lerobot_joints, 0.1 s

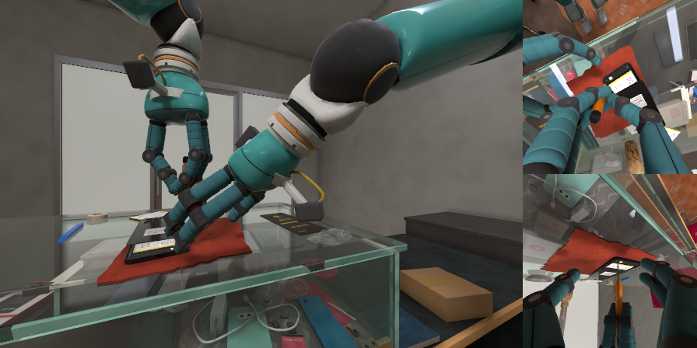R joints 113 70 -102 136 50 -41 -16, 439 -64 47, 56 46 -69, -64 77 0, 85, tips 0 -51 145, 12 51 147, -12 51 147. L joints 128 32 -103 75 -51 79 120, 470 -18 101, -1 0 -100, 49 87 0, 0, tips 0 4 145, 12 -6 147, -12 -4 146. Torso joints 484. Base. Head -22 0. Camera 191 -34 113, 92 -38 0, -38 -92 0
{"right_j1.pos": 113.0, "right_j2.pos": 70.4, "right_j3.pos": -102.1, "right_j4.pos": 135.7, "right_j5.pos": 50.1, "right_j6.pos": -40.9, "right_j7.pos": -16.0, "right_grip.pos": 68, "right_thumb_x.pos": 0.0, "right_thumb_y.pos": -51.5, "right_thumb_z.pos": 145.3, "right_index_x.pos": 11.5, "right_index_y.pos": 50.7, "right_index_z.pos": 146.7, "right_middle_x.pos": -11.5, "right_middle_y.pos": 50.8, "right_middle_z.pos": 146.8, "left_j1.pos": 128.5, "left_j2.pos": 31.6, "left_j3.pos": -102.8, "left_j4.pos": 74.9, "left_j5.pos": -51.2, "left_j6.pos": 79.5, "left_j7.pos": 120.3, "left_grip.pos": 0, "left_thumb_x.pos": 0.0, "left_thumb_y.pos": 3.7, "left_thumb_z.pos": 144.8, "left_index_x.pos": 11.5, "left_index_y.pos": -5.9, "left_index_z.pos": 146.8, "left_middle_x.pos": -11.5, "left_middle_y.pos": -4.4, "left_middle_z.pos": 146.0, "t1.pos": 484.1, "forward.pos": 0.0, "left.pos": 0.0, "turn_left.pos": 0.0, "pan.pos": -22.4, "tilt.pos": 0.0}

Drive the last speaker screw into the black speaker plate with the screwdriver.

{"right_j1.pos": 113.0, "right_j2.pos": 70.4, "right_j3.pos": -102.1, "right_j4.pos": 135.7, "right_j5.pos": 50.1, "right_j6.pos": -40.9, "right_j7.pos": -16.0, "right_grip.pos": 67, "right_thumb_x.pos": 0.0, "right_thumb_y.pos": -52.1, "right_thumb_z.pos": 145.6, "right_index_x.pos": 11.5, "right_index_y.pos": 50.7, "right_index_z.pos": 146.8, "right_middle_x.pos": -11.5, "right_middle_y.pos": 50.7, "right_middle_z.pos": 146.9, "left_j1.pos": 128.5, "left_j2.pos": 31.5, "left_j3.pos": -102.7, "left_j4.pos": 74.8, "left_j5.pos": -51.2, "left_j6.pos": 79.6, "left_j7.pos": 120.3, "left_grip.pos": 0, "left_thumb_x.pos": 0.0, "left_thumb_y.pos": 2.5, "left_thumb_z.pos": 143.7, "left_index_x.pos": 11.5, "left_index_y.pos": -3.2, "left_index_z.pos": 145.7, "left_middle_x.pos": -11.5, "left_middle_y.pos": -4.0, "left_middle_z.pos": 146.1, "t1.pos": 484.1, "forward.pos": 0.1, "left.pos": 0.0, "turn_left.pos": 0.0, "pan.pos": -22.4, "tilt.pos": 0.0}
